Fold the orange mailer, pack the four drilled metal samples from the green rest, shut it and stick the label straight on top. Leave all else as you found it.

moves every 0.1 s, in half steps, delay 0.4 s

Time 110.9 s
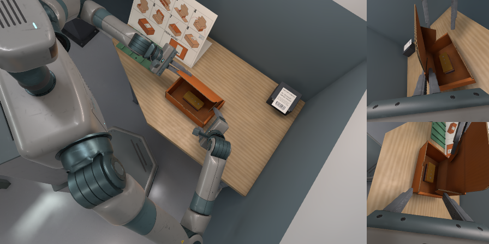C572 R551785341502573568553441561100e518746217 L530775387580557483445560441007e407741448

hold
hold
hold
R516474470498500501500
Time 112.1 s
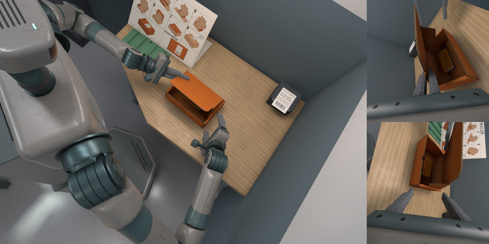C572 R557778335512569571549433556079e514743208 L528777385587549492454574451007e401748440

R429444565463510500494e583458663
R404466573468506496500e577444654
R391478576470504495496e574426651
R386484576472504494500e567416661
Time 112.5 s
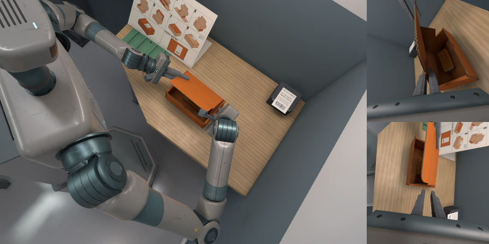C572 R558759343512587547561456566019e538739237 L528777385587549491454574451007e401749440

R388488569474504493492e555410659
R406510540481502495500e539422614
R427534506e529440551
R449560480494500500500e522458502
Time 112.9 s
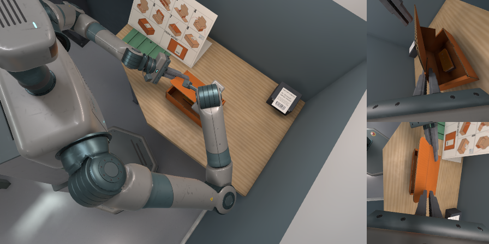C572 R544755355515593532563466570008e548732256 L528777385587549491454574451007e401749440

R464576469e512484476
R474584472 L500500496500500500500
R481590480
R499582503
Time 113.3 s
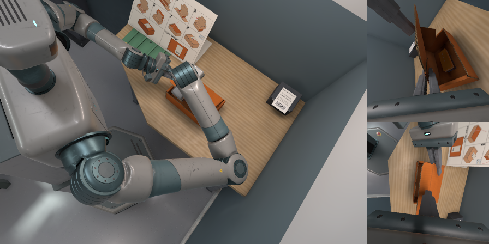C572 R529757362519596522563471572000e555719276 L528777385587549491454574451007e401749440

R514570518 L504492500499498496500
R514562518 L501498497506498489500
R505560507 L497506493516498481500
R497556497 L492514486524498473500
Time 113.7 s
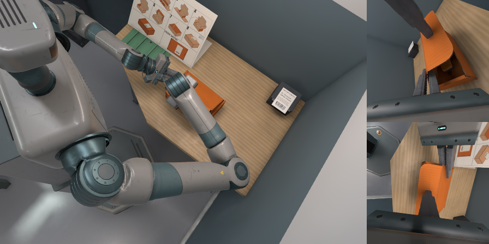C572 R526771358519596522563471572000e555720272 L528779385587549491453575454008e401749440

R492550490 L489518483527500472500
R490548487 L489522483527500472500
R490542487 L490522485528502474500
R494530490 L490518487520502481500
